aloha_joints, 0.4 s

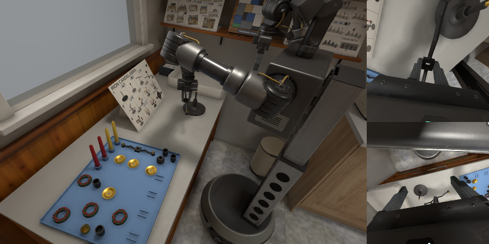R joints 154 3 -84 124 -46 53 -138, 211 15 462, 0 0 -100, -26 97 0, 110. L joints 104 11 -112 98 -69 11 -55, 513 98 167, 0 1 -100, -77 -63 0, 28. Torso joints 764. Base. Camera 0 866 766, 43 -64 -64, -79 -61 8
[1.815, 0.200, -1.960, 1.713, -1.210, 0.192, -0.953, 0.25, 2.682, 0.058, -1.468, 2.165, -0.808, 0.919, -2.413, 1.00, 0.764, 0.000, 0.000, 0.000]

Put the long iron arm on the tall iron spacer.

[1.848, -0.065, -1.958, 1.423, -1.211, 0.336, -1.204, 0.16, 2.681, 0.059, -1.467, 2.167, -0.807, 0.917, -2.411, 1.00, 0.764, 0.000, 0.000, 0.001]
